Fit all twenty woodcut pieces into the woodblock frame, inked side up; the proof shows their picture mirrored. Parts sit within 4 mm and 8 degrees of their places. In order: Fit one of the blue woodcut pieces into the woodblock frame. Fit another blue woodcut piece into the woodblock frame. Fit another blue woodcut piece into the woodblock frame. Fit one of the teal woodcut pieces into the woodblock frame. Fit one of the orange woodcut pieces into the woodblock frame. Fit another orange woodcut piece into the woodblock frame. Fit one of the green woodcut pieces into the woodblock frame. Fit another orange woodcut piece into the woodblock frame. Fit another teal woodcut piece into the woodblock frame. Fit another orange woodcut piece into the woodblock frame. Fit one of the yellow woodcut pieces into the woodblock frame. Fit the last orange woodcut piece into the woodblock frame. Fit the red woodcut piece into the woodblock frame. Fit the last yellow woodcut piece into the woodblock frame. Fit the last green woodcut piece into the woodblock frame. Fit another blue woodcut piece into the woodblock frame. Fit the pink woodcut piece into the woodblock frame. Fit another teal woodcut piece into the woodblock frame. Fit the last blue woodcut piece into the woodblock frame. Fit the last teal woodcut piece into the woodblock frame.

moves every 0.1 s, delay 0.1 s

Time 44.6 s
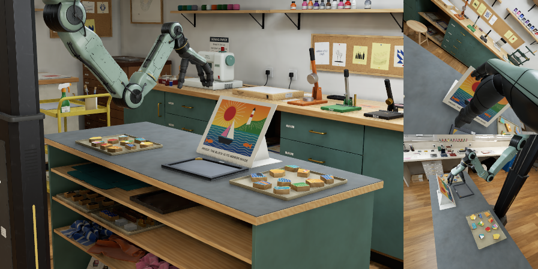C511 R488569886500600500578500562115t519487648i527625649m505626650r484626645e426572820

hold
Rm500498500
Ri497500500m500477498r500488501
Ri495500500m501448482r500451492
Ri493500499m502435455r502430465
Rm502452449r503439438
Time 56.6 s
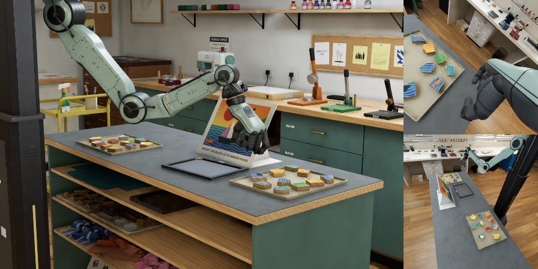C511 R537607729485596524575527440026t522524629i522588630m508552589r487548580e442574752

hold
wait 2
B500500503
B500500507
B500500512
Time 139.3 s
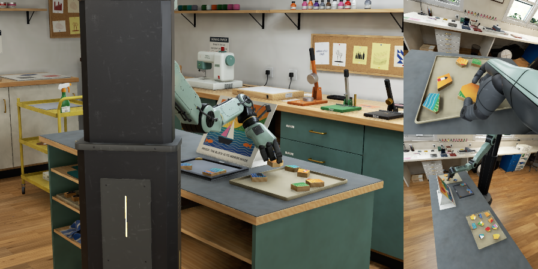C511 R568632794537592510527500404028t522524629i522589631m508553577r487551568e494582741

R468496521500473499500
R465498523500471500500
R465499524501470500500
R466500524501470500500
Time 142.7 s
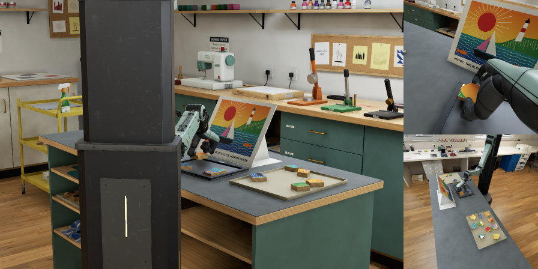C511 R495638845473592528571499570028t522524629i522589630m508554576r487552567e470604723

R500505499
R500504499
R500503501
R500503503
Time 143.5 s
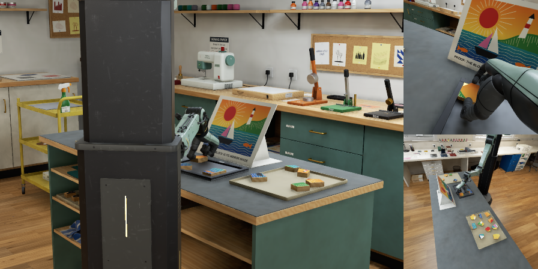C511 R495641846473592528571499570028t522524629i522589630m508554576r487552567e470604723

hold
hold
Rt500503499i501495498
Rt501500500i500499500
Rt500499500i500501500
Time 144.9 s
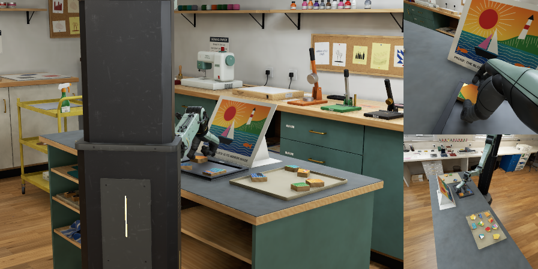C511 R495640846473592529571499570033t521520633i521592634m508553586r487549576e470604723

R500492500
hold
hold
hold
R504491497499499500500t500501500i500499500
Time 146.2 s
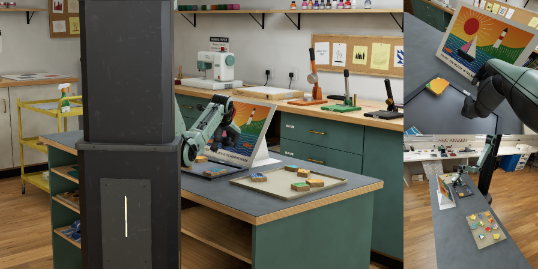C511 R519629827475595518557499582020t522529631i522583632m508553585r487549575e482605717

R549500460497488496500
R549500460497488495500r500500501
R550499460497488495500
R550500460497489495500
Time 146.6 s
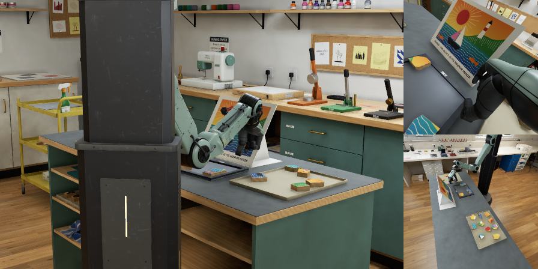C511 R541629809480597510540499592030t521522630i522590632m508553589r487549580e492604712

R549500460497489495500
R549500460498488495500
R549500460498488495500
R549500459498489494500
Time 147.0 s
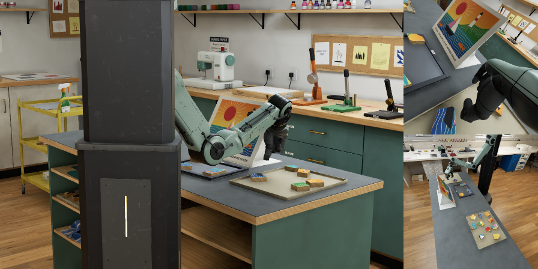C511 R564629791486599504523499597030t521522630i522590632m508553589r487549580e505599708

R549500459499489494500
R548502459499488495500
R547506461499489495500
R540511466499491495500
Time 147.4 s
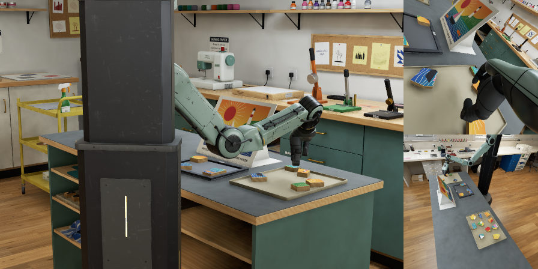C511 R586629773493600501505499600030t521522630i522590632m508553589r487549580e519592703

R531515473500492496500
R521514483500495497500
R512510490499497497500
R505505496
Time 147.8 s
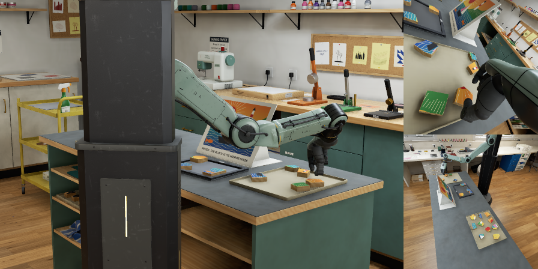C511 R601635761498600501493499600030t521522630i522590632m508553589r487549580e529584699

R501502499500500499500
hold
hold
R500499500
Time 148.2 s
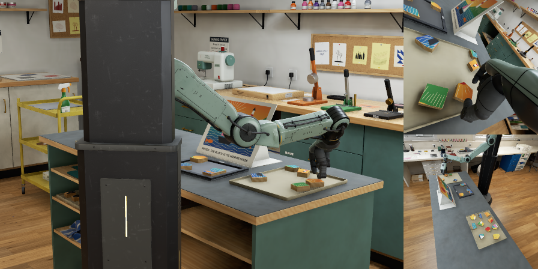C511 R602637760500600500492500600030t521522630i522590632m508553589r487549580e530583699

hold
hold
R500505500
R499509500
R499510500
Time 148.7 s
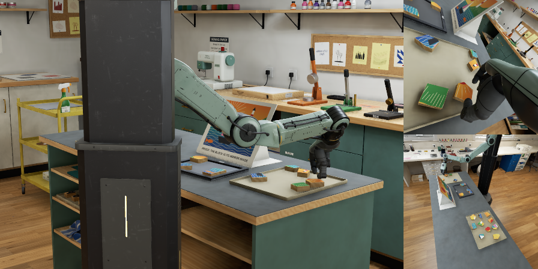C511 R602638760500600500492500600030t521522630i522590632m508553589r487549580e530583699

R500509500
R500507500
R500504500
hold
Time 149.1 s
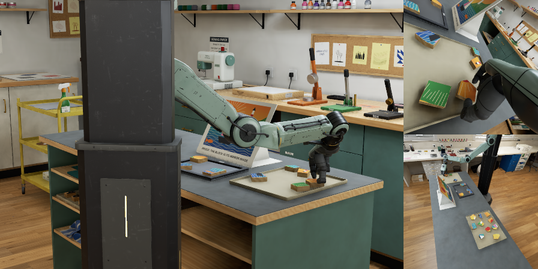C511 R602642760500600500492500600030t521522630i522590632m508553589r487549580e530583699

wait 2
Rt501503499i501497499
Rt501505499i501495499
hold
Ri500496499
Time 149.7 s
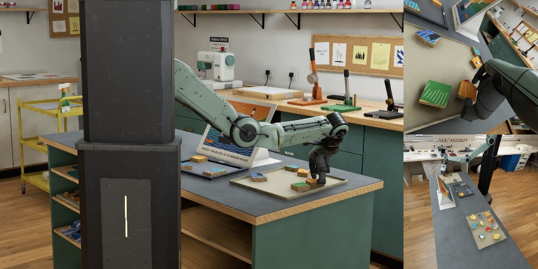C511 R602642760500600500492500600027t522524630i522588631m508553589r487549580e530583699

Rt500496501i500499500
Rt499499500i500497499m500500499r500500499
Rt500501500i501497499m500500497r500500497
Rt500504498i500495499m500500496r500500496
Ri501496499m500500496
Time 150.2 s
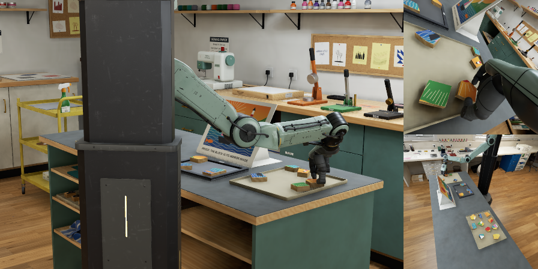C511 R602642760500600500492500600024t522525630i523584630m508553587r487549578e530583699

Rt501504498i501495499m500500496r500500497
Rt501504498i501494498m500500496r500501497
Rt500505498i501493498m500500496r500500497
Ri501492498m500500497r500501497
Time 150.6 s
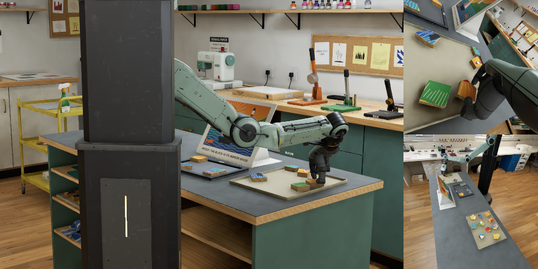C511 R602642760500600500492500600024t523526629i523585630m508553582r487549574e530583699

Rt499506498m500501497r500501497
Ri502491497m500501497r500501497
R500499500
R500496500t500507498m500500498r500501498
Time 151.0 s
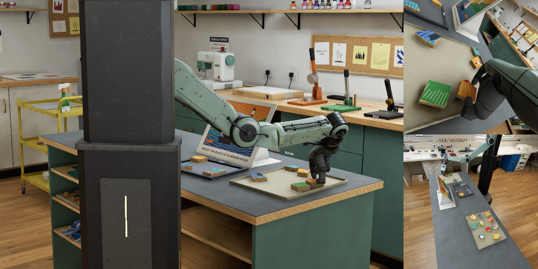C511 R602642760500600500492500600024t522526629i523584631m508554578r487550570e530583699

R500490500
R500484500
R498481502m500500499r500501499
R494482505500499500500
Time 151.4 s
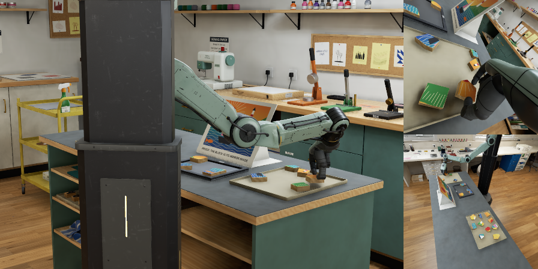C511 R602637760500600500492500600024t522526630i523584631m508554577r487551569e529583699

R486485510500497500500
R477488517500495501500
R467491525500492501500
R459494532500490500500
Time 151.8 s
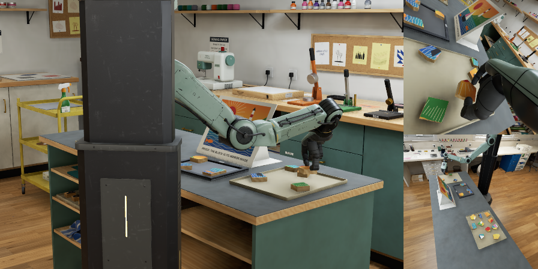C511 R594631766500600500486500599024t522526630i523584631m508554576r487552568e527586701

R453497536500489500500
R451499536500488501500
R452500536500488501500
R452500536500489501500
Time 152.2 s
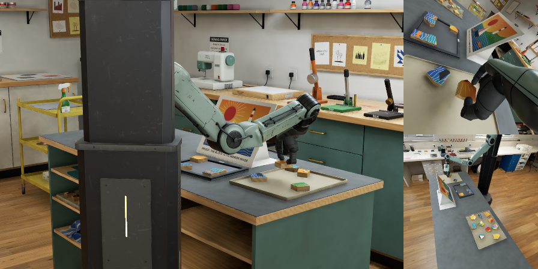C511 R574629781501600500469500595024t522526630i523584631m508554576r487552568e518590708

R452500536500489501500
R452500536500489501500
R452501536500489501500
R452503536501488500500
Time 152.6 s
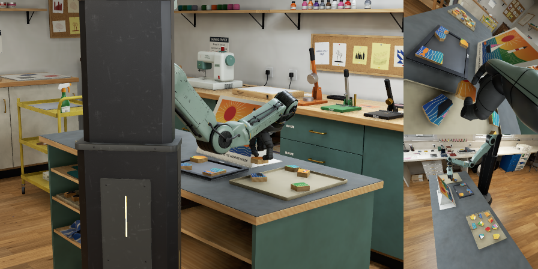C511 R552629797500600500454500589024t522526630i523584631m508554576r487552568e509592716

R456506533501489500500
R464510527500492501500
R475511519501494501500
R484510512501496501500
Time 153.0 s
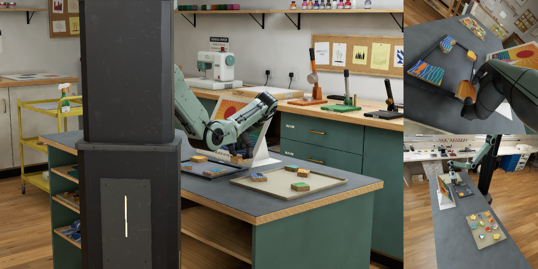C511 R534633810500600499441500581024t522526630i523584631m508554576r487552568e502592724

R492506506
R497502502
hold
hold
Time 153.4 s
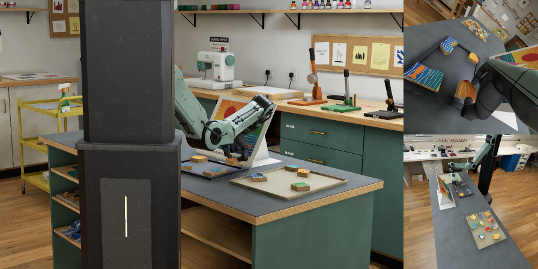C511 R531635812499600500439500579024t522526630i523584631m508554576r487552568e501592725

hold
hold
R500500500
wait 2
R500500500501500499500
R500502499502501498500
R499504499502502498500
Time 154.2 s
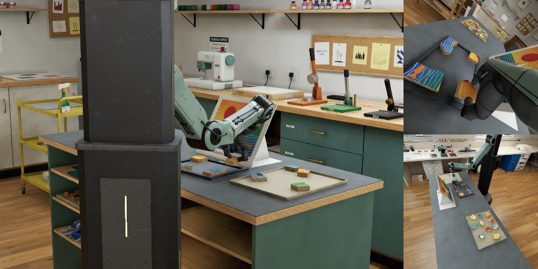C511 R531635812500600501439499579024t522526630i523584631m508554576r487552568e500592725

R500504500
R500504500
R500504500
R500505500
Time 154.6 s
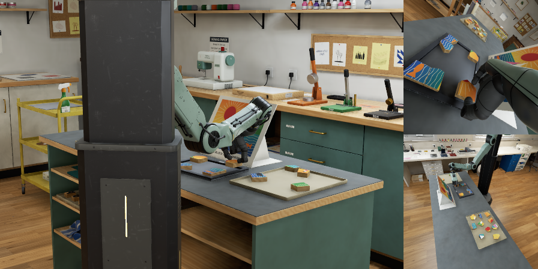C511 R531637812502600503441499580024t522526630i523584631m508554576r487552568e499594723

R500505500
R500505500
R500504500
R501503500
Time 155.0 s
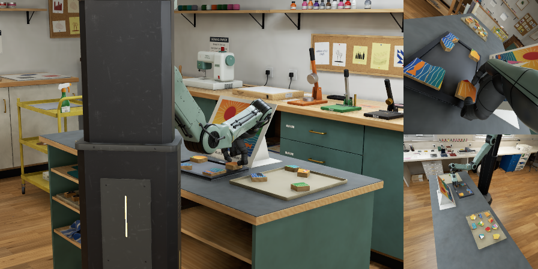C511 R531639812502600503441499580024t522526630i523584631m508554576r487552568e499594723

R502502500
R504502500
R503502500
R501502499
